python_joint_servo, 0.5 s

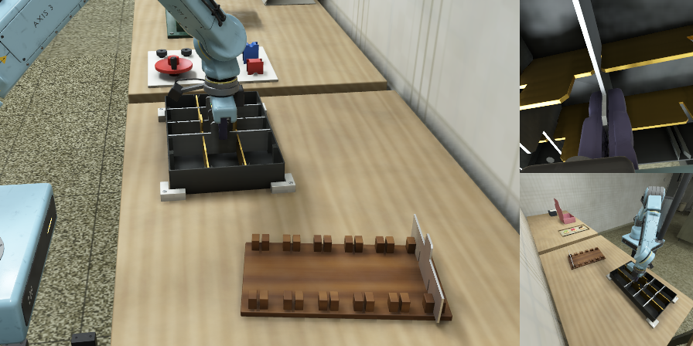R joints -40 49 1 89 -13 48 28, 497 377 57, 0 0 -100, 2 -100 0, 2. Torso joints 538. Base. Camera 418 -812 635, 11 86 -49, 99 -13 1
arm.servo_j([-0.707, 0.858, 0.010, 1.557, -0.235, 0.842, 0.483])
arm.gripper.move(0.002)
torso.move(0.538)
base.move(0.000, 0.000, 0.000)

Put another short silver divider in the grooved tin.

arm.servo_j([-0.707, 0.865, 0.009, 1.557, -0.233, 0.832, 0.486])
arm.gripper.move(0.018)
